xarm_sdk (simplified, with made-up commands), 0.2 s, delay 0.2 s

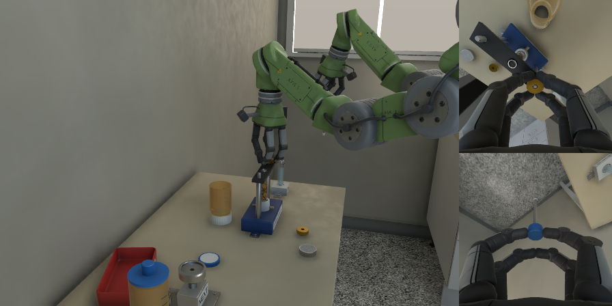R 536 -414 251, 31 -15 -94, 43 90 0, 17, tips 19 -16 131, 18 17 131, -18 5 130, -18 -6 130. L 553 -34 157, 0 0 -100, 82 -57 0, 1, tips 19 8 146, 18 -9 146, -18 -9 146, -18 7 145. Base. Camera 119 940 519, 47 -83 -31, -87 -49 0
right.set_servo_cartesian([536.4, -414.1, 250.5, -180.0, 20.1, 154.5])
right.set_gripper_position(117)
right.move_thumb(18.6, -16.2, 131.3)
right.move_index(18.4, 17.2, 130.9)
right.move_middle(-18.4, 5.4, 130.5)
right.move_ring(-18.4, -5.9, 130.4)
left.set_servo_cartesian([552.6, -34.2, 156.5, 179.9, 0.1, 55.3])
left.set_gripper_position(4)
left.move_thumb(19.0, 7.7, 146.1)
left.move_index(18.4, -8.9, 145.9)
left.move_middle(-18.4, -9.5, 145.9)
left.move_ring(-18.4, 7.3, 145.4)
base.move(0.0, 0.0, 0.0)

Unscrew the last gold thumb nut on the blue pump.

right.set_servo_cartesian([536.4, -414.2, 250.5, -180.0, 20.1, 154.5])
right.set_gripper_position(18)
right.move_thumb(18.5, -2.3, 123.4)
right.move_index(22.4, -5.8, 115.9)
right.move_middle(-18.4, -15.4, 115.4)
right.move_ring(-18.4, 14.3, 115.4)
left.set_servo_cartesian([552.7, -34.8, 156.6, 180.0, -0.1, 111.7])
left.set_gripper_position(0)
left.move_thumb(18.4, 7.1, 145.5)
left.move_index(18.4, -6.8, 145.0)
left.move_middle(-18.4, -8.3, 145.0)
left.move_ring(-18.4, 5.4, 144.3)
base.move(0.2, 0.2, 0.0)
